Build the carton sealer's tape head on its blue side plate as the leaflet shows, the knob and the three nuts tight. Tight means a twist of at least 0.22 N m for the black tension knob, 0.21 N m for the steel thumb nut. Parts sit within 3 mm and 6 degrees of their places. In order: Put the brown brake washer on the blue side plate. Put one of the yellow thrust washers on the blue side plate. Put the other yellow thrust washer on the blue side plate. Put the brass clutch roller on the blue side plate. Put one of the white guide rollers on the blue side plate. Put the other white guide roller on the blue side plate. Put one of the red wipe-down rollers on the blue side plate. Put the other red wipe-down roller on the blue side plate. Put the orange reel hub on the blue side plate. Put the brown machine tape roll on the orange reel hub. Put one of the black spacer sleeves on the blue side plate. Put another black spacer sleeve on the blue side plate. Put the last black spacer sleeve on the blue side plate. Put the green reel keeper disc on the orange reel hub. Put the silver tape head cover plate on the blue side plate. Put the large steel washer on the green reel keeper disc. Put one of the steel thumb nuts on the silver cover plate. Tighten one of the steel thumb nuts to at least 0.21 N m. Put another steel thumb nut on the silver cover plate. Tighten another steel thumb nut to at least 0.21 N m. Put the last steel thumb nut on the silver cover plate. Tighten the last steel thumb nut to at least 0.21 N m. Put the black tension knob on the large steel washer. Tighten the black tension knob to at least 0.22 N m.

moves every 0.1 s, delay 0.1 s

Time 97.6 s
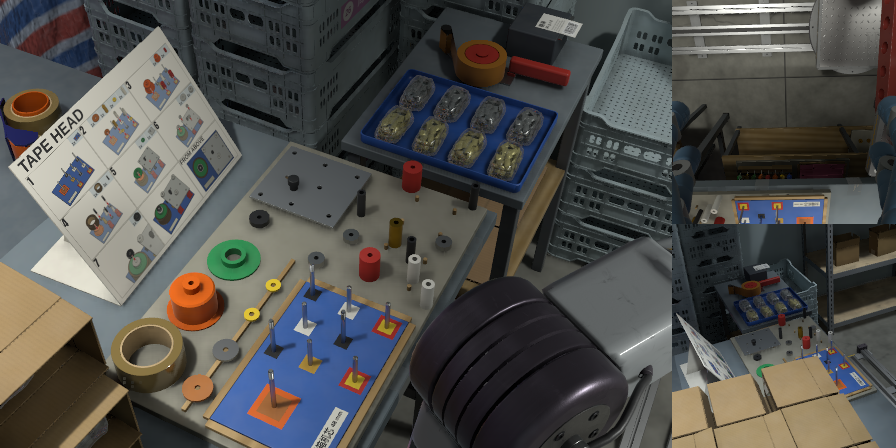C546 R610703380499600499454499411126t518426647i518574647m482574647r482426647e531620331

hold
B500496500
B500485500
B500470500
B500456500
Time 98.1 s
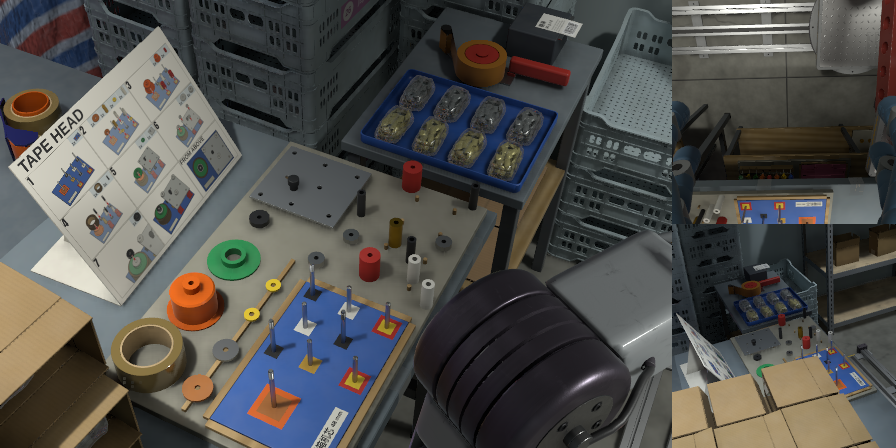C546 R611703383499600500454499411126t518426647i518574647m482574647r482426647e532620333

B500445500
B500439500
B500437500
B500439500
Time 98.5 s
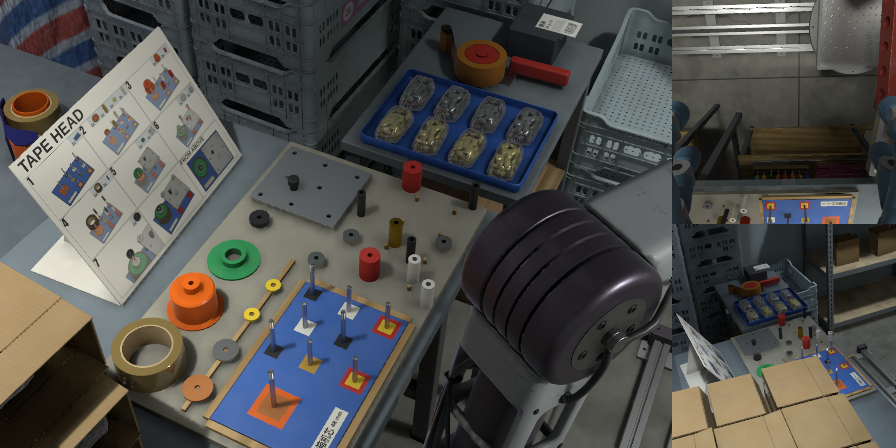C546 R621703403499600500454499411126t518426647i518574647m482574647r482426647e542620352

B500446500
B500456499
B500470499
B500485500
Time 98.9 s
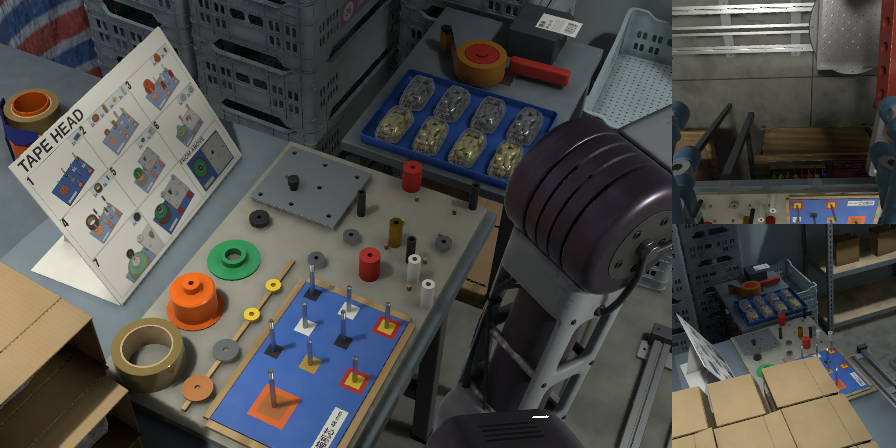C546 R631703422499600499454499411126t518426647i518574647m482574647r482426647e552620372

hold
hold
hold
hold
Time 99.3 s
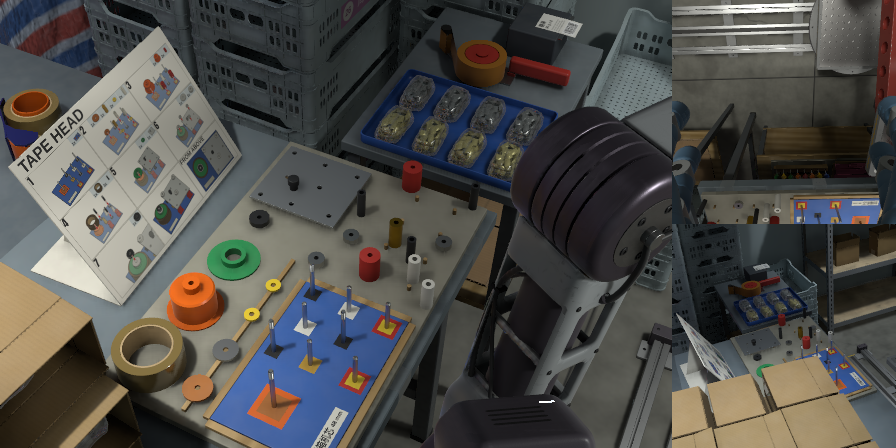C546 R632703424499600499454499411126t518426647i518574647m482574647r482426647e554620376

hold
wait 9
R494500503500498500500t500502500i500498500m500498500r500502500
R486500506500496499500t500506500i500494500m500494500r500506500
R476501512501491499500t500509500i500491500m500491500r500509500
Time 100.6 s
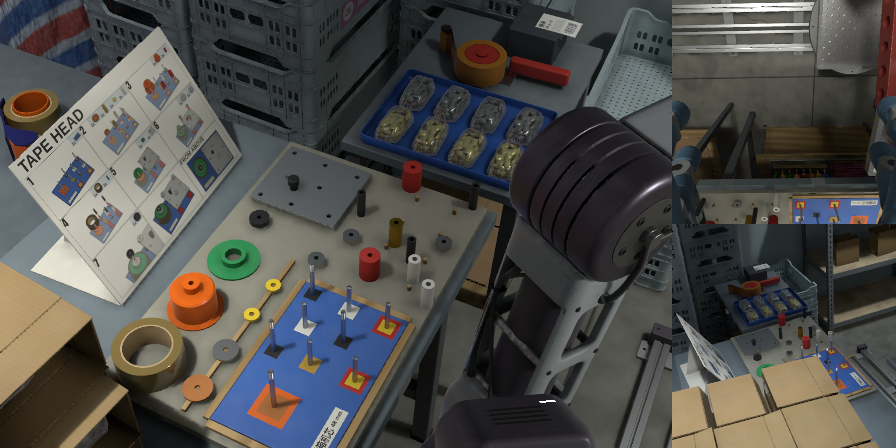C546 R631703425499600499456499410126t518427647i518572647m482572647r482428647e553619376

R467501518501486500500t500510500i500490500m500490500r500510500
R455503525500479500500t500510500i500490500m500490500r500510500
R447505529500475500500t500507500i500489500m500489500r500511500
R443506530500473500500t500506500i500489500m500489500r500511500
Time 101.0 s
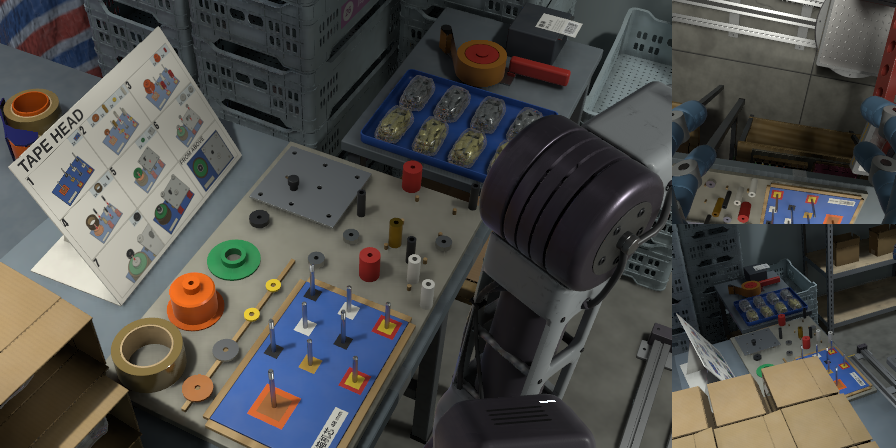C546 R615704433501600500478500403104t518440647i518560647m482560647r482440647e547619373

R442507529500472501500t500505500i500489500m500489500r500511500
R441509527500472501500t500506500i500489500m500489500r500511500
R440511526500472501500t500507499i500489495m500489495r500511495
R439511523501472501500t500508500i500489491m500489491r500511491
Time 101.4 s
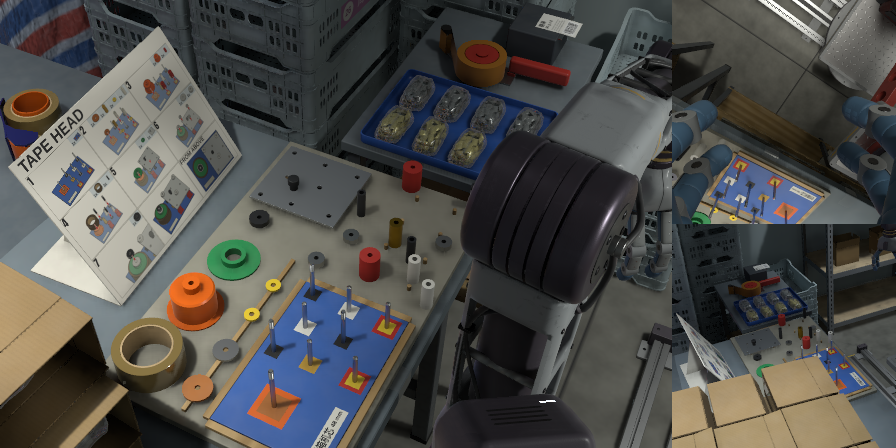C546 R591707445501600499517499401084t518447647i518547647m482547647r482453647e542619369

R439512521501472501500t500508499i500489487m500489487r500511487
R439514517500473501500t500509496i500490488m500490488r500510488
R438515515500473501500t500509492i500496493m500496493r500504493
R437516512500472501500t500509489i500496496m500496496r500504496
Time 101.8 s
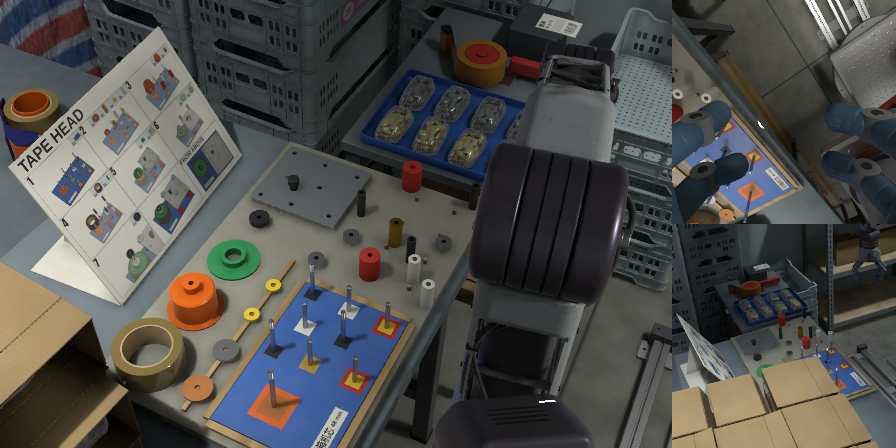C546 R566713453501600499554499416058t518458644i518532633m482532633r482468633e542619367

R437517509501472501500t500509487
R437519505500472501500t500509494
R437519502500472501500t500507500i500488495m500488495r500512495
R437520500500472501500t500497502i500500499m500500499r500500499
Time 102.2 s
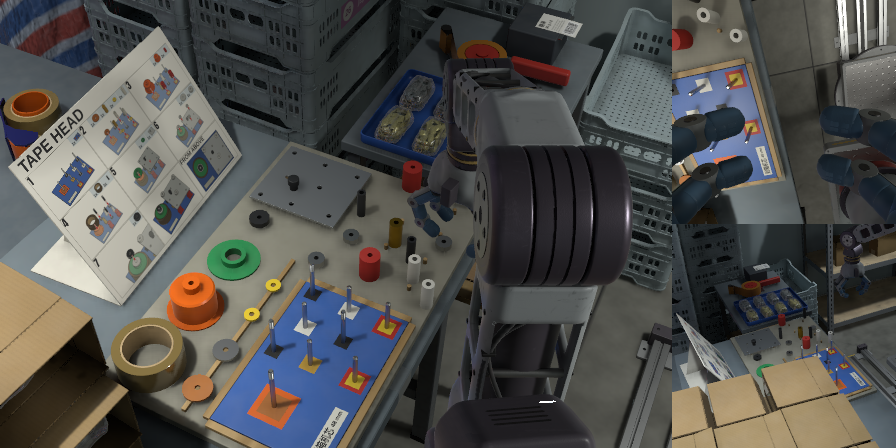C546 R540720456502600499582498443044t518469632i518530631m482530631r482470631e542619369

R438521498500473502500t500499498i500502501m500502501r500498501
R438522496500473502500
R439523493500472501500t500502497i500503501m500503501r500497501
R439524491500472501500
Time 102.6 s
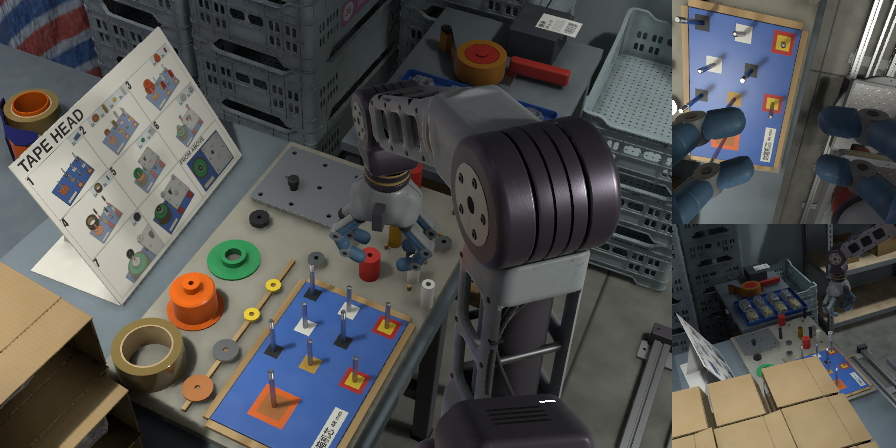C546 R515728455501600500598499479044t518469632i518529631m482529631r482471631e540619375

R440525490500472501500
R440527489500472501500
R441528487500472501500
R443530487500473501500
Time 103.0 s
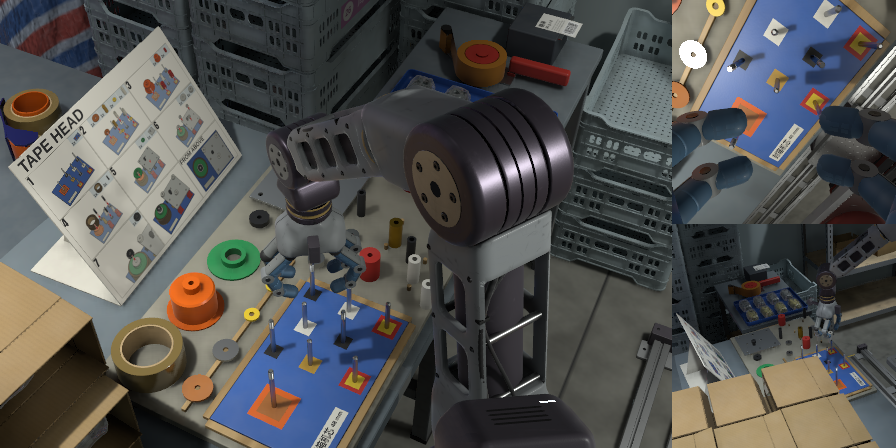C546 R490739450502600500598499519044t518470631i518530630m482530630r482470630e532620384

R444532486500473502500
R445535486500472501500
R447537486500472501500
R449540487499472501500
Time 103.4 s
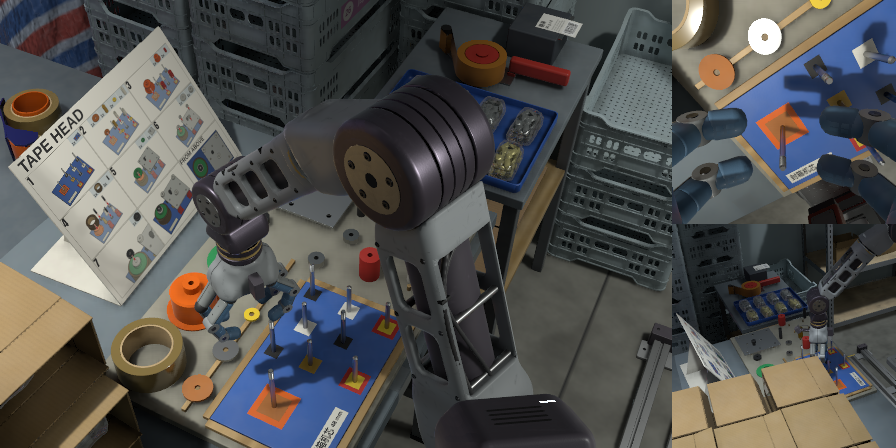C546 R467752444501600500583499555044t518470631i518530630m482530630r482470630e518624393

R454543488499473501500
R462544490500475501500
R472542492500479501500
R483535496500484501500
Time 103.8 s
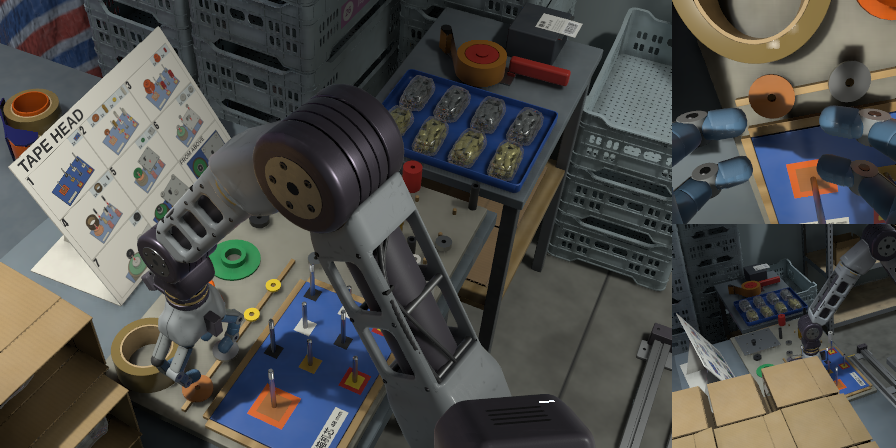C546 R450769439501600500557500582044t518470631i518530630m482530630r482470630e500633401

R491528498500489501500
R496518499500494501500
R498511500
R500504500
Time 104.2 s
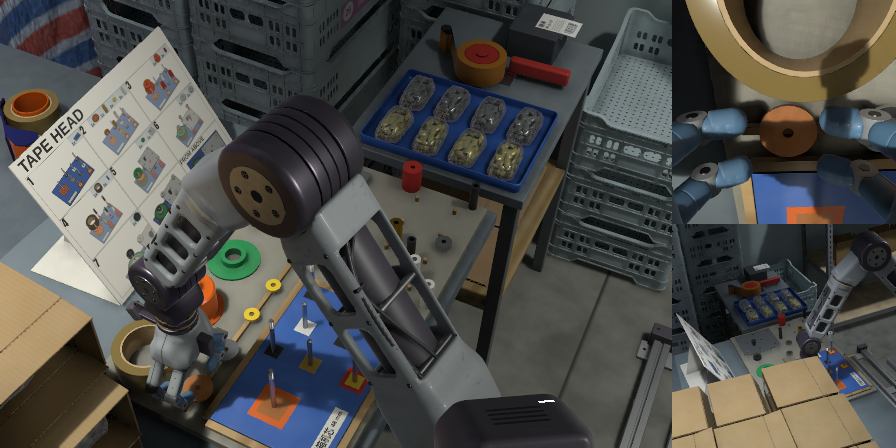C546 R446780438500600500546500589044t518470631i518530630m482530630r482470630e491640406

R500502500
R500501500500499500500
hold
R500500500500500500500
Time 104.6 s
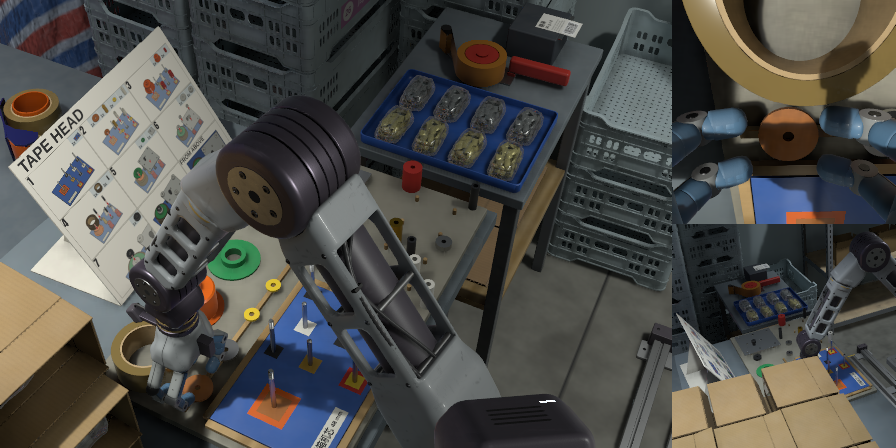C546 R446781438500600500545500589044t518470631i518530630m482530630r482470630e490640406

R501500500
R504502499
R507506498
R506510499
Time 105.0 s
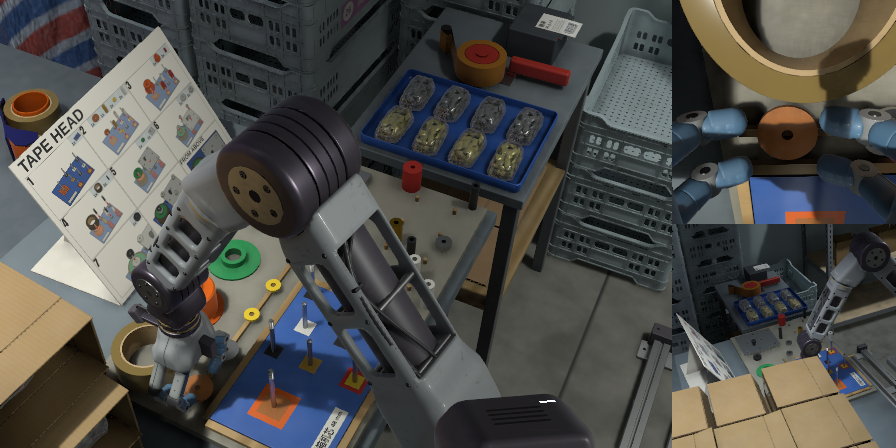C546 R447781438500600500545500589044t518470631i518530630m482530630r482470630e490640406

R502513500
R500512500
R500509500
R500506500
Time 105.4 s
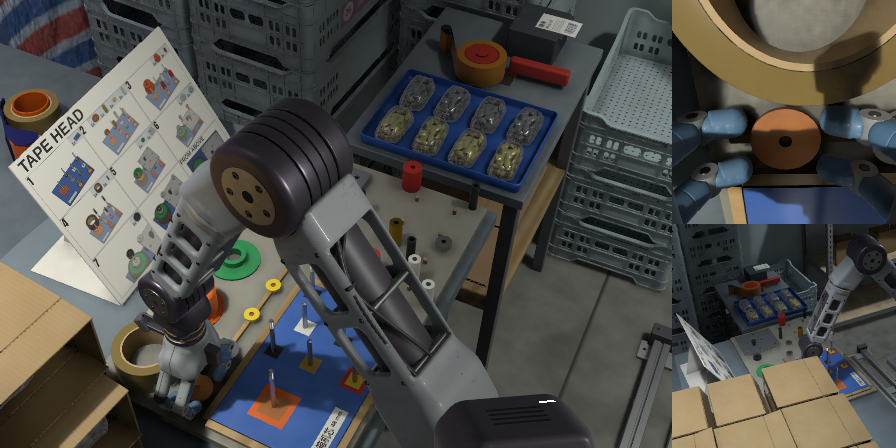C546 R448786438500600500545500589044t518470631i518530630m482530630r482470630e488642408

R500504500
hold
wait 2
Rt500505500i500497500m500497500r500503500
Rt500506500i500495500m500495500r500505500
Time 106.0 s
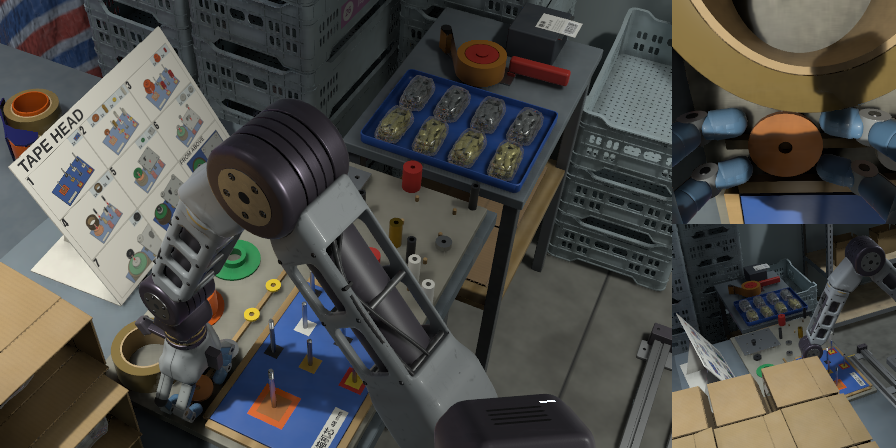C546 R448787438500600500545500589044t518470631i518530630m482530630r482470630e487643409

Rt500506500
Ri500495500m500495500r500505500
Ri500495500m500495500r500505500
Rt500497500i500495500m500500501r500505500
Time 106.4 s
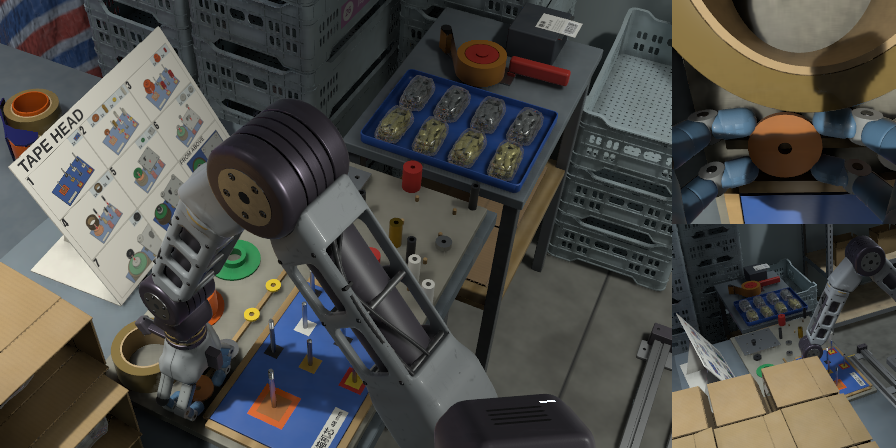C546 R448787438500600500545500589033t518476631i518525630m482525630r482475630e487643409

Rt500498500i500499500m500499500r500501500
Rt500501498i500497498m500496498r500504498
Ri500495497m500494497r500505497
Rt500502499i500496498m500496498r500504498
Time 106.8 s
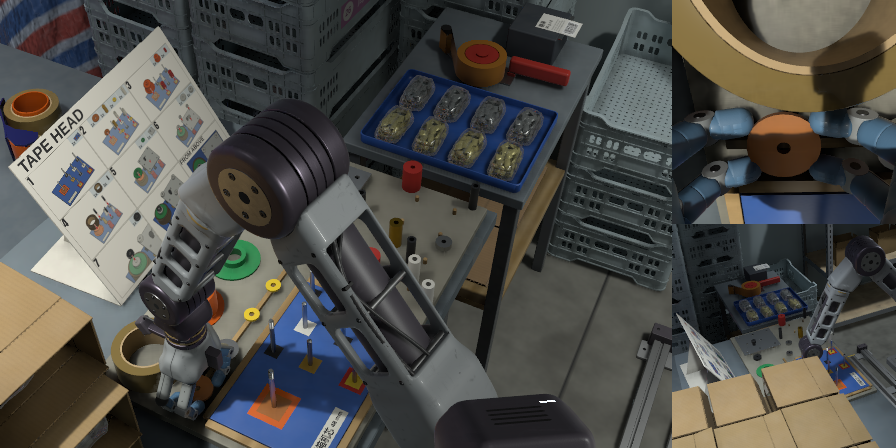C546 R448787438500600500545500589033t518474631i518524631m482524631r482476631e487643409

Ri500498499m500498499r500503499
hold
hold
R500494500
